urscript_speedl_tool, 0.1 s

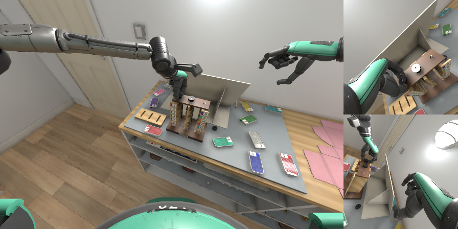R 339 199 369, -22 93 28, -60 -36 72, 41, tips 15 9 117, 15 86 118, 6 44 75, -10 40 66, -22 39 59. L 31 311 404, -1 100 0, -49 -1 -87, 23, tips 15 -27 124, 24 -64 126, 6 -66 125, -10 -40 66, -22 -39 59. Base. Head 0 45. Camera 539, 0 74 67, 100 0 0

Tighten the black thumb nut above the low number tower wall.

speedl(in_tool([0.000, 0.000, 0.000, 0.00, 0.00, 0.00]), a=5) # right
rq_move(145) # right
set_thumb([0.000, 0.000, 0.000]) # right
set_index([0.000, 0.000, 0.000]) # right
set_middle([0.000, 0.000, 0.000]) # right
set_ring([0.000, 0.000, 0.000]) # right
set_little([0.000, 0.000, 0.000]) # right
speedl(in_tool([0.000, 0.000, 0.000, 0.10, 0.05, -1.98]), a=5) # left
rq_move(210) # left
set_thumb([0.001, -0.011, 0.000]) # left
set_index([0.000, 0.000, 0.000]) # left
set_middle([0.000, 0.011, 0.000]) # left
set_ring([0.000, 0.000, 0.000]) # left
set_little([0.000, 0.000, 0.000]) # left
set_base([0.000, 0.000, 0.00])
set_head([0.00, 0.00])
